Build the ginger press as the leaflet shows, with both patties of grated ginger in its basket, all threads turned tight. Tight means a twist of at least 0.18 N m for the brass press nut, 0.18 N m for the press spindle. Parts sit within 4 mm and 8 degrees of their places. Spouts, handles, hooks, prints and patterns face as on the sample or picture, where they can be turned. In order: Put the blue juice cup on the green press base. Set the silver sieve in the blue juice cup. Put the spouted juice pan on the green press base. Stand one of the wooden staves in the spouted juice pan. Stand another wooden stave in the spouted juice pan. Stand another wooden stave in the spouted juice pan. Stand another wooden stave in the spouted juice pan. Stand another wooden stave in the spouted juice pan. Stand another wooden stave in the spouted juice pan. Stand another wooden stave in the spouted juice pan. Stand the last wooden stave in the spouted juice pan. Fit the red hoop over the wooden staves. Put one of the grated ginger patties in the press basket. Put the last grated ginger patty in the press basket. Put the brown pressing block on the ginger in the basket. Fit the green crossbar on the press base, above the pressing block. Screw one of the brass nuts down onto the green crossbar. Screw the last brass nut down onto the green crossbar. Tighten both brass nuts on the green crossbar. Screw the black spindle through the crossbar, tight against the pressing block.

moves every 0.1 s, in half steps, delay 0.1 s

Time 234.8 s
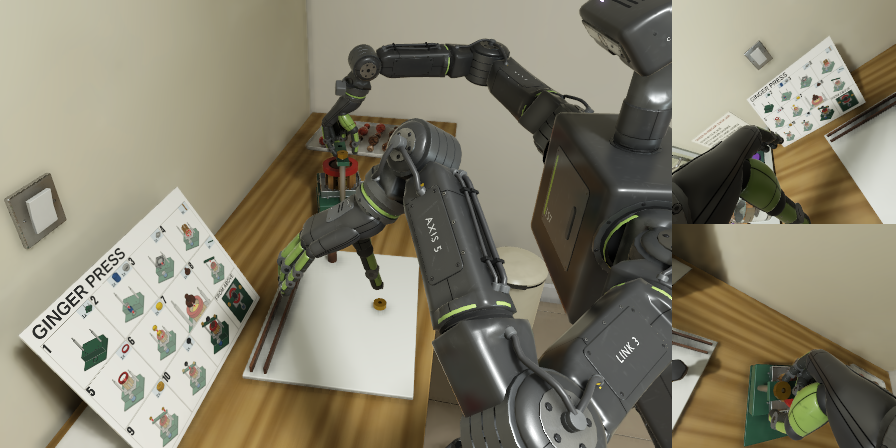C532 R505629542526596487414529543026t515520624i514579626m506544574r490540566l479539560e590580552 L501606383499600500600501491096t515512623i521394624m504394625r487393622l472396602e544592315

R521496510i500496500
R524496503i500495500
R524498494i501495500
R524498486i501494499
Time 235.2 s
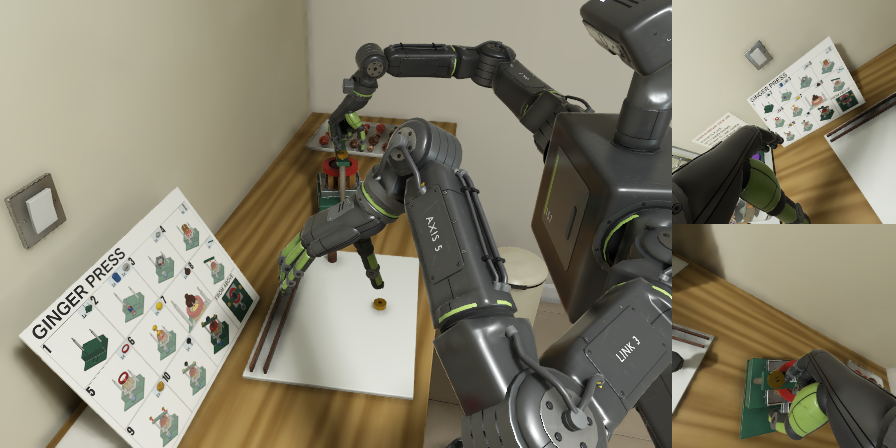C532 R510629544525596487414529543025t515520624i514576626m506544574r490540566l479539560e594581554 L501606383499600500600501491096t515512623i521394624m504394625r487393622l472396602e544592315

R521496480
R516496474i502494499
R507496470
R498498465
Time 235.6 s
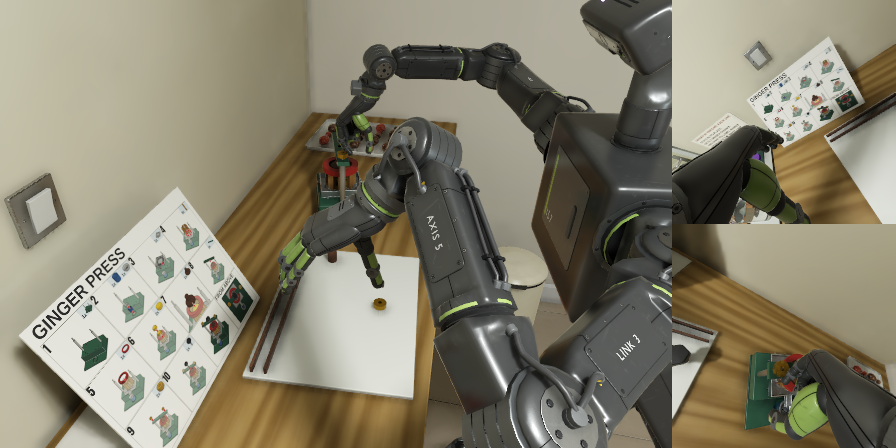C532 R514629541525596487415528544022t515520624i514571625m506544574r490540566l479539560e597582555 L502606384499600500600501491096t515512623i521394624m504394625r487393622l472396602e544592315

R488498468
R481500476i501503501
R476500488i500505501
R479500497i500506501
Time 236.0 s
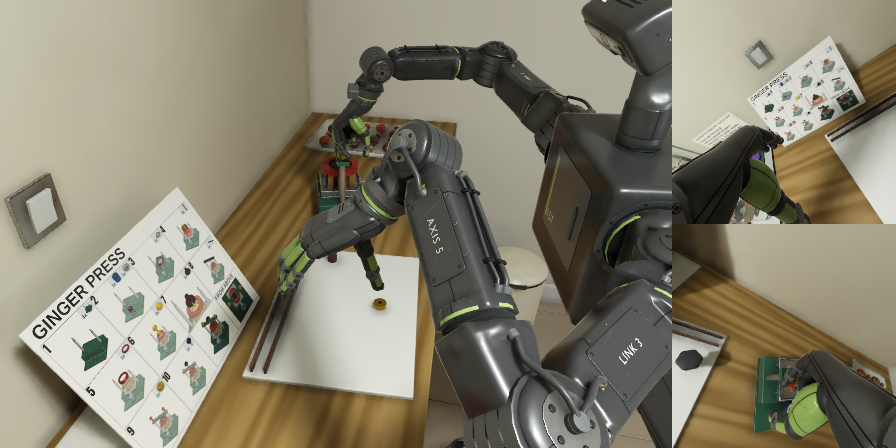C532 R510629535526596487414529543021t515520624i516569625m506544574r490540566l479539560e592581553 L501606383499600500600501492096t515512623i521394624m504394625r487393622l472396602e544592315

R489498501i499506501
R498498501i499507501
hold
hold
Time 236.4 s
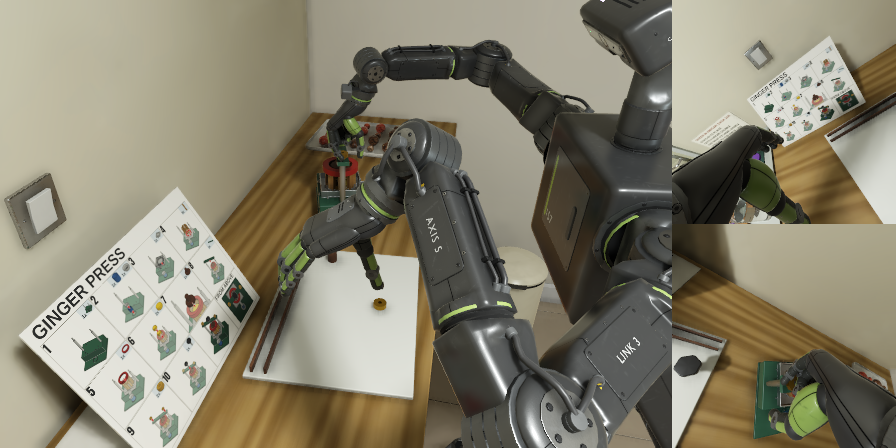C532 R508629535526596487414529543024t515520624i516573626m506544574r490540566l479539560e591580553 L501606383499600500600501491096t515512623i521394624m504394625r487393622l472396602e544592315

R494496505i498503500
R485496510i498503500e486488494
R486498516
R490498521
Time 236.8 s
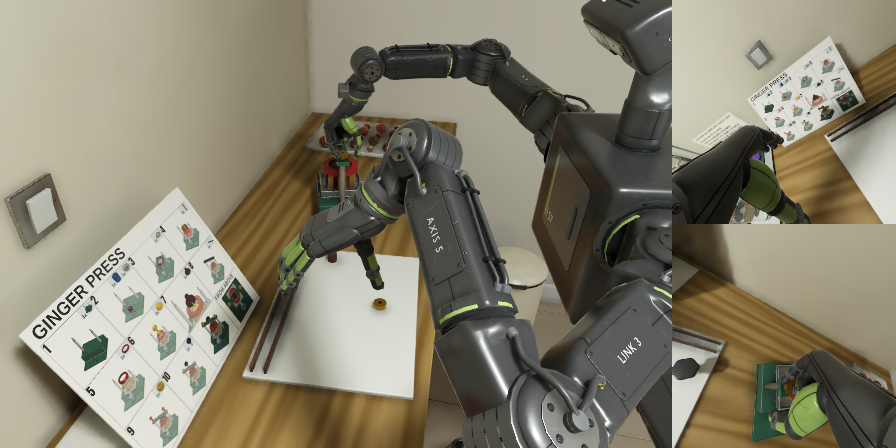C532 R505629537526596487414529542024t515520624i515575626m506544574r490540566l479539560e589579552 L501606383499600500600501491096t515512623i521394624m504394625r487393622l472396602e544592315

R499498525
R506498524i499499500
R513498520
R519498515i499496499
